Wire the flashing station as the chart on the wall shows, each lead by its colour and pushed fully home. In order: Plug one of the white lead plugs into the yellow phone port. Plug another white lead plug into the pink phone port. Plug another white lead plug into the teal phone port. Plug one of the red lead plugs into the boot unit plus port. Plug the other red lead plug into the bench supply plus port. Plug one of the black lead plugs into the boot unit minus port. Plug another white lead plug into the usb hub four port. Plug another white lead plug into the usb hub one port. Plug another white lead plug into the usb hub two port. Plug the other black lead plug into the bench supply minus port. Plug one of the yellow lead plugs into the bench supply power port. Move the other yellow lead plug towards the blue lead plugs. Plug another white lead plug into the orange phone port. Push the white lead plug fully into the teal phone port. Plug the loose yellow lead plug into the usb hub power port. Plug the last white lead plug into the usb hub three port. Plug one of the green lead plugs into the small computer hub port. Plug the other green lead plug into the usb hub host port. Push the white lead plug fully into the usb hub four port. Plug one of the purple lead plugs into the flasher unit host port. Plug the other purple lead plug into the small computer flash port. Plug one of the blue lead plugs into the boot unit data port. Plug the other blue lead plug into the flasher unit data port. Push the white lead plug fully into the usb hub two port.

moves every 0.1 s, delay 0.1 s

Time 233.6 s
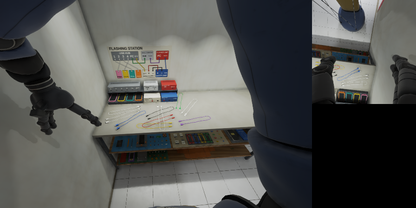C540 R416585318499600500401499484152t500408677i515590678m485590678e517451327

R500499499
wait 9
R499499498
R500499497 B501500500
R501499496 B502501500
R502500497 B503501501
R502500496 B504501501
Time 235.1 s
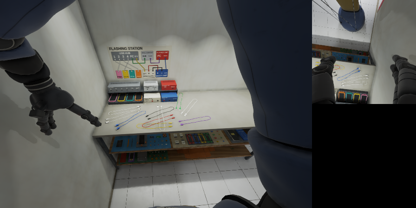C540 R416585317499600500401499484152t500408677i515590678m485590678e517450328

R502499494 B505501501
R503499493 B506502501
R504499493 B507502501
R504499492500501500500 B508502502
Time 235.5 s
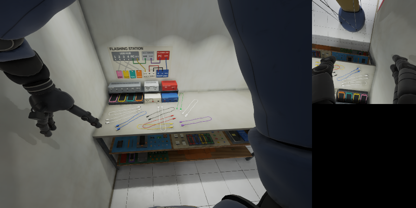C540 R417585315499600500401499484152t500408677i515590678m485590678e518450328

R504499491 B509502502
R505499491 B510503502
R506499490 B511503502
R505499489500501500500 B512503502
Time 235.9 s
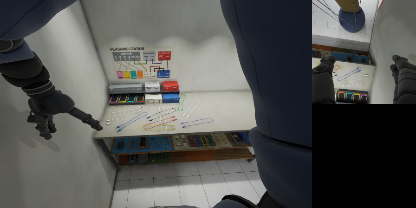C540 R419585312499600500401499485152t500408677i515590678m485590678e520450328

R506500488e502497498 B512503502
R507500488e502497497 B513503503
R507499487 B514504503
R507499487 B514504503
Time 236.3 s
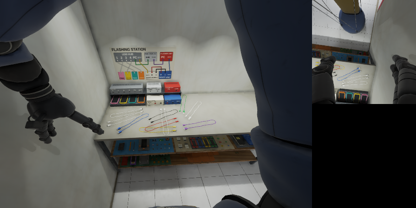C540 R422585308499600500401499486152t500408677i515590678m485590678e521449327

R506499487500501499500 B514504503
R507499486 B515504503
R508500485500501500500 B516504503
R508499486 B516504503
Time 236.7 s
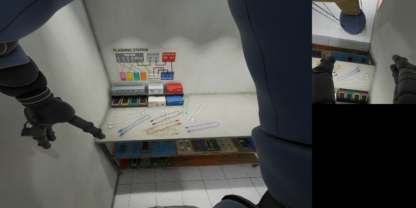C540 R426585302500600500401500486152t500408677i515590678m485590678e523448327

R508499486 B516504503
R508499485e504498498 B516504503
R508499484500501500500e503498498 B516504503
R508499484e503499500 B516504503
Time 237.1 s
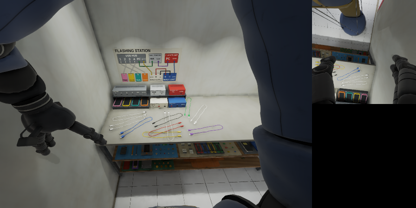C540 R430585296499600500401499487152t500408677i515590678m485590678e524447326

R508500485e503499501 B516505503
R508500485499501499500e503500500 B517505504
R507499485 B517504504
R507500485 B516504503
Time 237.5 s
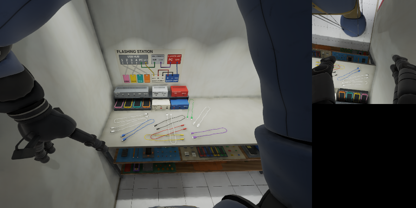C540 R434585290499600500401499489152t500408677i515590678m485590678e526446326

R508500485 B515504503
R507499484500501500500 B515504503
R507499485 B515504503
R506499487 B515504503
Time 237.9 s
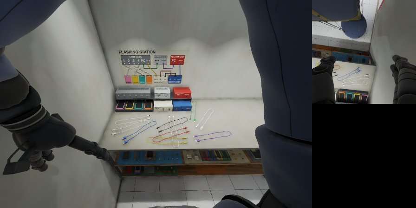C540 R437585284499600500401499490152t500408677i515590678m485590678e526446325

R506500487e502498498 B514504503
R506500487e501497498 B514503502
R506499487500501500500 B513503502
R506499489 B512503503
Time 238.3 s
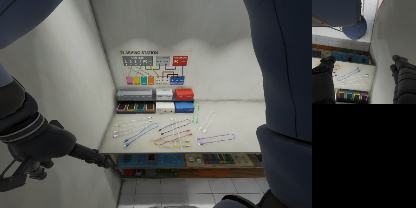C540 R440585279499600500401499490152t500408677i515590678m485590678e527445324

R505499489 B511503503
R504499489 B511503502
R504500490 B510503501
R503500491 B509503502
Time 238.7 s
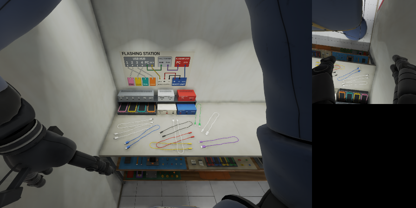C540 R443585274499600500400499491152t500408677i515590678m485590678e527444324

R503499491500501500500 B508502502
R503499492 B507502501
R503499493 B506502501
R501500494 B505501501
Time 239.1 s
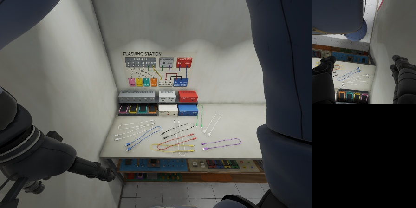C540 R445585271499600500400499492152t500408677i515590678m485590678e527444323

R501500495 B505501501
R501499496
B502500500
R500499497
